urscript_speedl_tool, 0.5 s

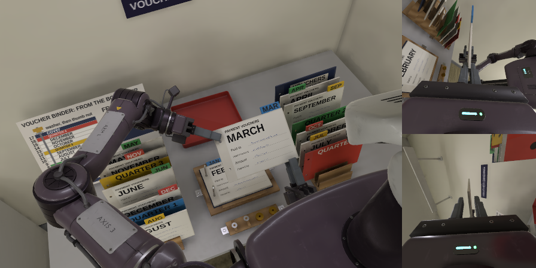R 181 801 450, -27 -58 77, -20 82 54, 25. L -23 724 496, 93 33 -17, 19 -82 -54, 5. Base. Camera 1034, -7 82 57, 100 9 0

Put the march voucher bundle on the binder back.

speedl(in_tool([0.000, -0.001, 0.023, 0.00, 0.00, 0.00]), a=5) # right
rq_move(254) # right
speedl(in_tool([0.000, 0.000, 0.000, 0.00, 0.00, 0.00]), a=5) # left
rq_move(255) # left
set_base([0.000, 0.000, 0.000])
